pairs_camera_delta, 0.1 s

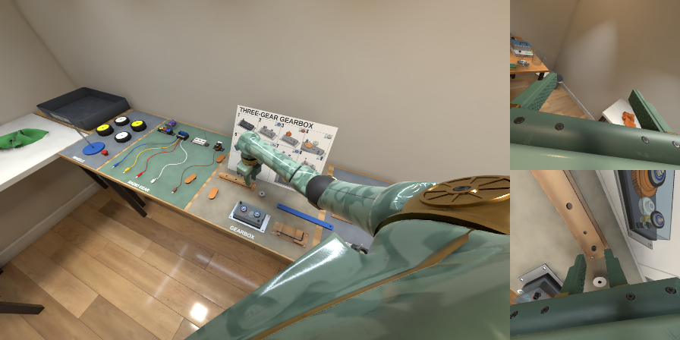R -19 44 752, 0 67 74, 64 -57 52, 29. L -637 208 -144, -97 21 -9, -23 -89 40, 110. Base. Head -31 48. Camera 640, 0 -66 -75

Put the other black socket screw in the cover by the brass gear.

R: position x=+0 y=+10 z=+8 rotation rx=+0.0 ry=-0.3 rz=-0.4 grip=-10 | L: position x=+0 y=+0 z=+0 | base forward=+0 left=+0 turn_left=+0.0 | head pan=+0.1 tilt=+0.0
